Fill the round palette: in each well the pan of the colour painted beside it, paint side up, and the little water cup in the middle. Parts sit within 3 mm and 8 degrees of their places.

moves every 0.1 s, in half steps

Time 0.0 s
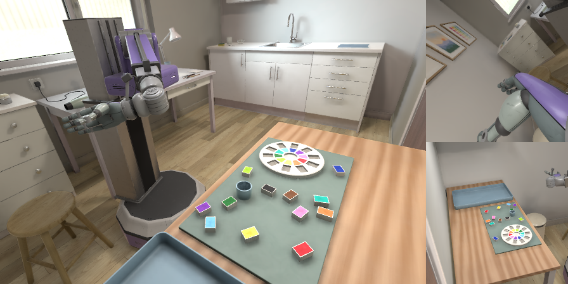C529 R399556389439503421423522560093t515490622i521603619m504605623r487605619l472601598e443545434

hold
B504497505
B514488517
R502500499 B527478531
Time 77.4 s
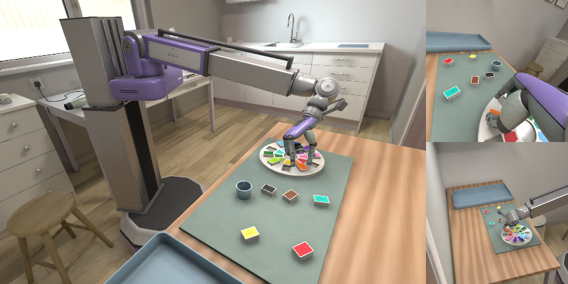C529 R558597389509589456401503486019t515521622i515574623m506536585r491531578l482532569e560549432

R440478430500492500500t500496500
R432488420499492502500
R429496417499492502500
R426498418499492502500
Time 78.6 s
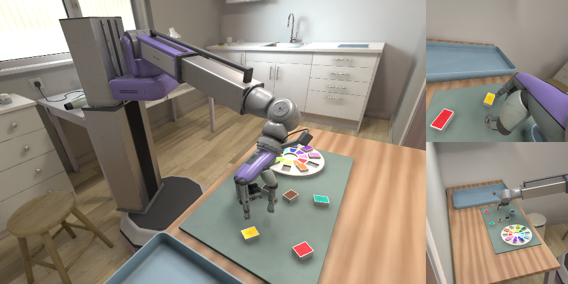C529 R518597340514590459405500469023t515518622i515576623m507537587r491531578l482532570e522548393

R458522454
R476514475
R490506491498498499500
hold
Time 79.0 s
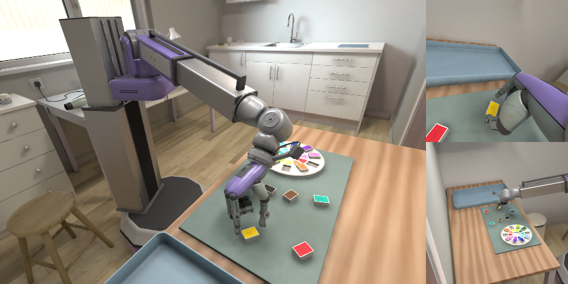C529 R513600335514590459406500467023t515518622i515576623m507537587r491531578l482532570e516551388

R499498502
hold
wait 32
R499508502
R499518502
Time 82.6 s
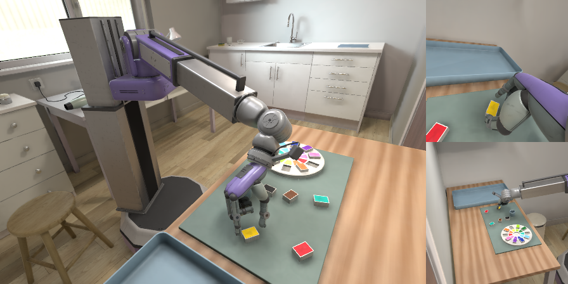C529 R513601335514590459406500467023t515518622i515576623m507537587r491531578l482532570e516552388

R499522502
R498516499t500503500i500490500
R498510499t500507500i500488499
Rt500510500
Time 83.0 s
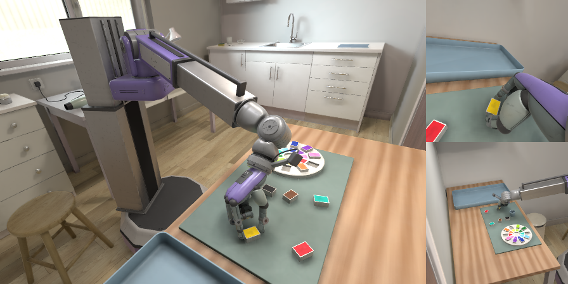C529 R513605335514590458406500467017t515521622i515569623m507537587r491531578l482532570e516555388

R499502502t500501500i500497500
Rt500505498i501493499m500499499r500500498l500500499
R499500502t501509497i502488498m500498496r500499496l501499497
Rt501512497i502486498l502499496
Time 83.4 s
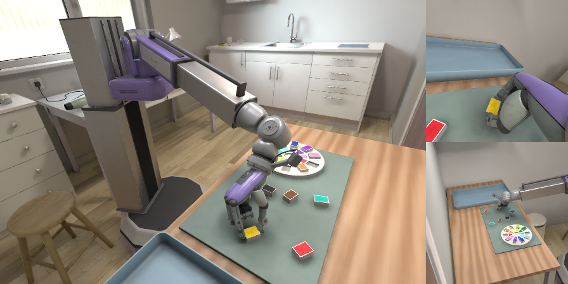C529 R513605335514590459406500467014t515522622i515567623m507536585r491531577l482532569e516556388

R499496502i502488498m500498496r500499496l502500496
R499492502t501512497i502488498m500498496r500499496l502500496
R499482502i501489498m500498496r500499496l501499496
R499472502m500499496r500499496l501499496
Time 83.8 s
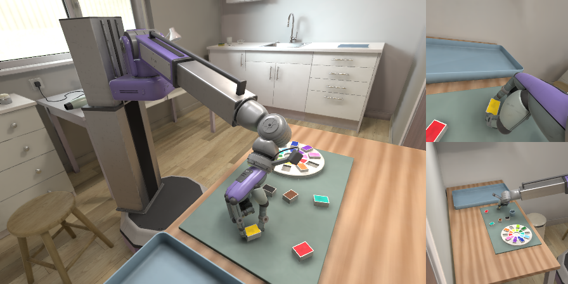C529 R513603335514590459406500467013t515521622i516565623m507533580r492530572l484531563e516554388

R505458512500496500500m500499496r500499496l500499496
R511452522500494500500m500499496r500499496
R509464519500494500500m500499496r500499496l500500498
R504486509m500499496r500499496l500501498
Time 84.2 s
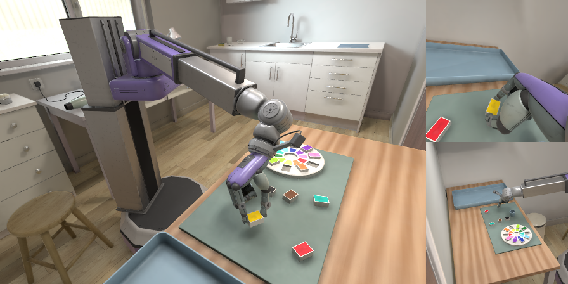C529 R515596338515590459407500464012t515521622i515565623m507532575r492528568l483530559e517548392

hold
Rm500500497r500500496
hold
R504496507500498500500
R511494520500492500500m500501498r500501498l501500500
